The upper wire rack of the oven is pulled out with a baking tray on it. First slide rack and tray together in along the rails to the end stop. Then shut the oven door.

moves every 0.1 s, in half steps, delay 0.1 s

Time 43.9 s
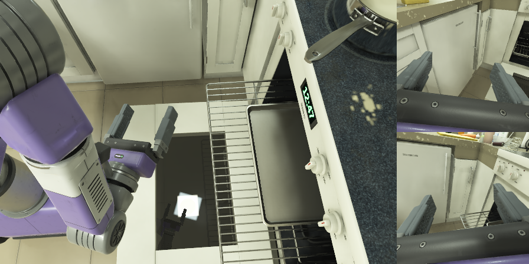C566 R479622322528507596591466476094e457550297 L331623399581517556553519417094e251546361

hold
R500504500 L500504500
R500516500e500516500 L500516500e500516500
R500530500e498530501 L500530500e501530497
R500544500e500544500 L500544500e500542500
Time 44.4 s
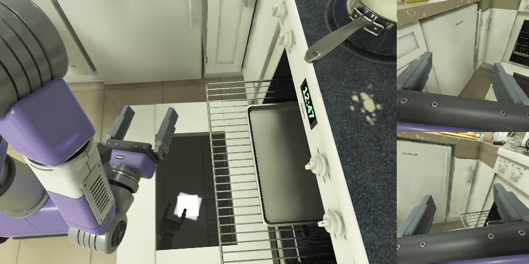C566 R479624322528507596591466476094e457552297 L331626399581517556553519417094e251548361

R500552500e504550498 L500552500e498552505
R500550500e504550498 L500550500e498552505
R500546500e502546499 L500546500e499546503
R500542500e500542500 L500542500e500542500
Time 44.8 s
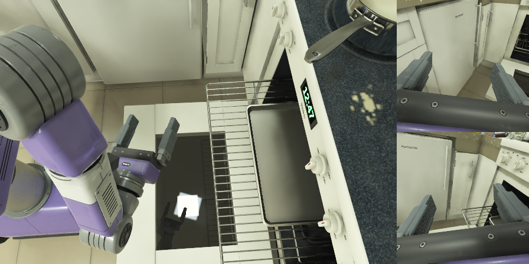C566 R479635322528507596591466476094e457562297 L331636399581517556553519417094e251558362

R500542500e500542500 L500542500e500542500
R500540500e500540500 L500542500e500542500
R500540500e500540500 L500540500e500540500
R500538500e500538500 L500538500e499538498
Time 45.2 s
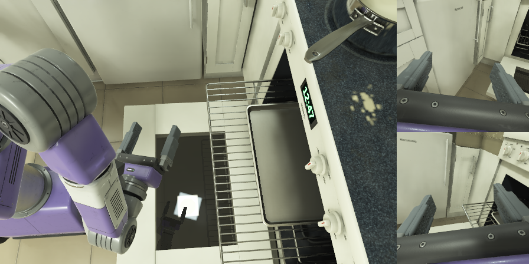C566 R479644322528507596591466476094e457571297 L331646399581517556553519417094e251567362

R500536500e498536501 L500534500e501534497
R500526500e495528503 L500526500e505524491
L500512500
hold
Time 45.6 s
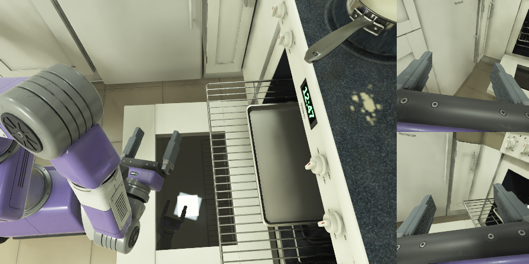C566 R479651322528507596591466476094e457579297 L331652399581517556553519417094e251575361

hold
hold
R500502500
R500504500498500501460
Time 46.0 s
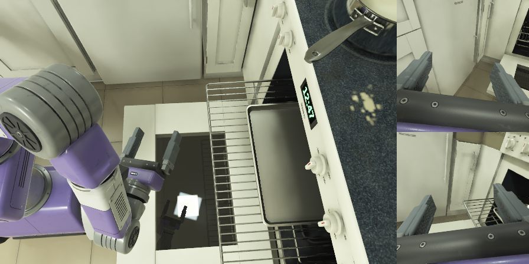C566 R479650322528507596591466476094e457579297 L331652399581517556553519417094e251575361

R500516500487496502460
R500534500475490503460
R500552500462482505500
R502564499450478507500
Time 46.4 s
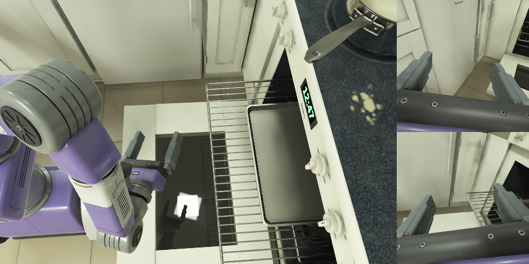C566 R479655322523520595593465485087e457578298 L331652399581517556553519417094e251575361

R504570498442474504460
R506570499440472500460
R508570498439472498460
R509566500438472497460
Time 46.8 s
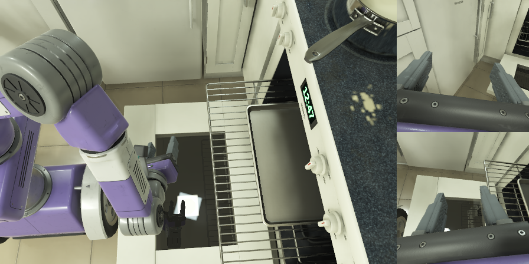C566 R480670321504558582593468518054e457574307 L331652399581517556553519417094e251575361

R511562499440470491460
R513560500440470487467
R515556499441470484500
R516552501444470481500
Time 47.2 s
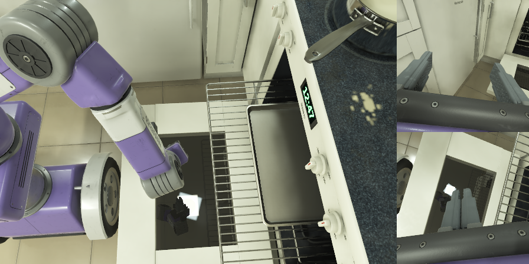C566 R483684321495587549584477550000e455571319 L331652399581517556553519417094e251575361

R518550500446468475500
R520546499447466473500
R521544501451466468500
R521542501455466466500
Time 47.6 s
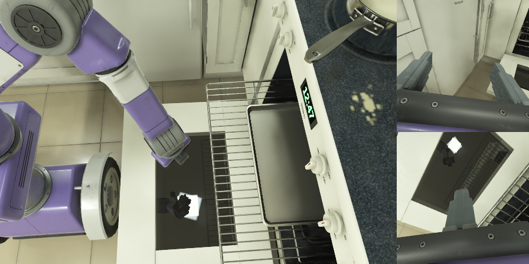C566 R487694322505599511565488575000e453570331 L331652399581517556553519417094e251575361

R514532497464472473500
R510522497476478478500e516508437
R510516497481482478500
R515514499482482477500
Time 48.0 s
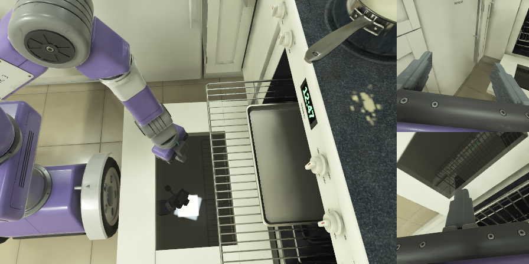C566 R490700321524597491547497588000e455571327 L331652399581517556553519417094e251575361

R518520500479474470500
R525526501475464459500
R528526502481460452500
R529524504487458451500
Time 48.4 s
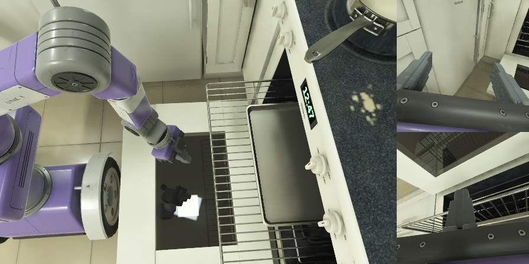C566 R495705322550585484527503596000e460579320 L331652399581517556553519417094e251575361

R526520503494460452500
R521516501500464455500
R513510500503472465500
R508508498504480476500
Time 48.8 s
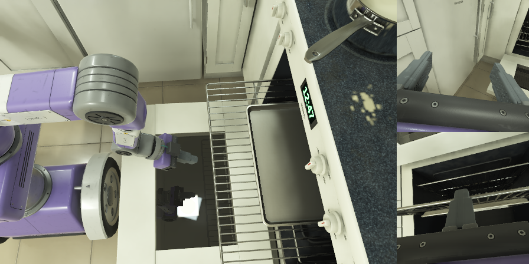C566 R500708322578563499500501600000e466596315 L331652399581517556553519417094e251575361

R504504498503488488500
hold
hold
hold
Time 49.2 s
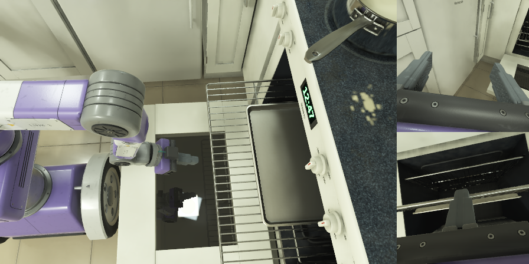C566 R500709322583556506493500600000e468603313 L331652399581517556553519417094e251575361

hold
R519502502499500498500
R538504506
R548504508499500498500
R547502506498500496500
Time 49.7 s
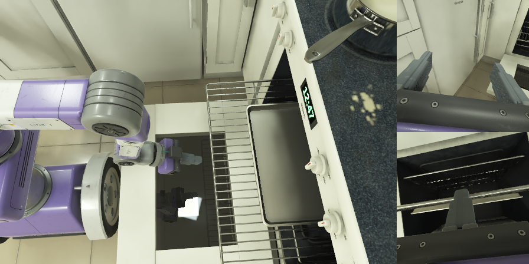C566 R505709323583555506493500600000e468603313 L331652399581517556553519417094e251575361

R540500505
R535500503501500497500
R539500503
R548500503501500497500
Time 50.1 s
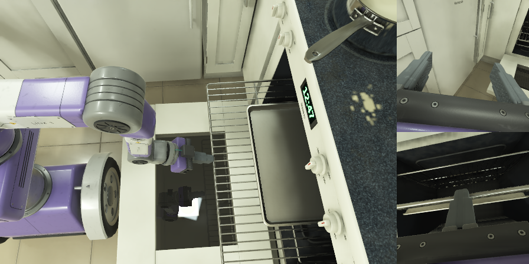C566 R513710324584554506493501600000e468604315 L331652399581517556553519417094e251575361

R560500504500500496500
R569500504
R574500506500500496500
R574502506e502516499
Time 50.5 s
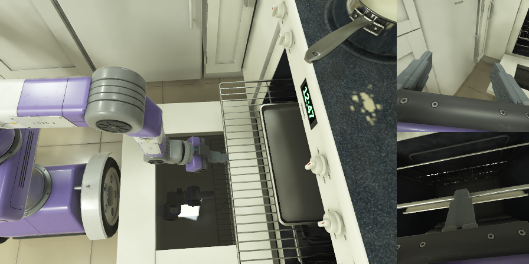C566 R526710325585552506493500600000e468605316 L331652399581517556553519417094e251575361

R574502506500500496500e503524496
R572500505
R572500507500500496500
R574500506500500496500
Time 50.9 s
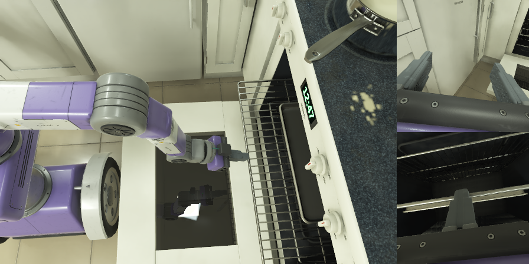C566 R542710326587549506493501600000e469610316 L331652399581517556553519417094e251575361

R574500506500500496500
R572500507500500496500
R572500507
R572500507501500497500
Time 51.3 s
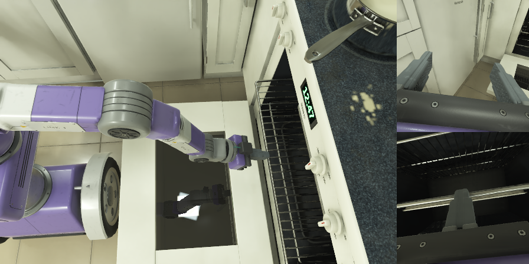C566 R558709327589546506493501600000e469618317 L331652399581517556553519417094e251575361

R563502505502500495500
R553502503
R538500504
R526500503
